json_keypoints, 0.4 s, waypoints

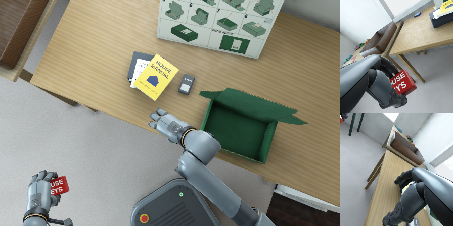R 426 -204 929, 9 4 -100, 94 33 10, 83, tips 16 -3 123, 28 97 125, 6 96 124, -17 96 121. L 464 199 914, 8 -3 -100, -96 26 -8, 50, tips 16 -12 124, 26 -78 125, 6 -79 125, -15 -79 121. Base. Camera 336 -167 1888, 14 -8 -99, -53 -84 0
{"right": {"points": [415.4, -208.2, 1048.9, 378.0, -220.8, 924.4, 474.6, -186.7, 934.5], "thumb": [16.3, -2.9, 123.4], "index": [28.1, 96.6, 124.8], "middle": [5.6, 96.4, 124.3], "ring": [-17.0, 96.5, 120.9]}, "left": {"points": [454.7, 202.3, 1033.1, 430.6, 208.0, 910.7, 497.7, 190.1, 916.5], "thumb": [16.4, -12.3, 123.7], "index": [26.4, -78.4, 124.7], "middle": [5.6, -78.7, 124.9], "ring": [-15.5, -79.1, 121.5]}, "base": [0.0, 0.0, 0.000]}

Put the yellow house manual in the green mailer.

{"right": {"points": [502.2, -242.9, 1040.8, 461.5, -257.7, 914.7, 569.4, -217.3, 928.5], "thumb": [16.9, -21.5, 117.0], "index": [29.6, 113.1, 119.6], "middle": [5.6, 114.8, 120.4], "ring": [-18.4, 114.8, 117.0]}, "left": {"points": [455.9, 201.8, 1033.0, 438.9, 205.7, 911.2, 491.5, 191.6, 915.6], "thumb": [17.6, -33.3, 120.7], "index": [26.4, -67.5, 123.0], "middle": [5.6, -71.4, 123.5], "ring": [-16.5, -77.0, 121.4]}, "base": [0.3, 0.0, 0.000]}
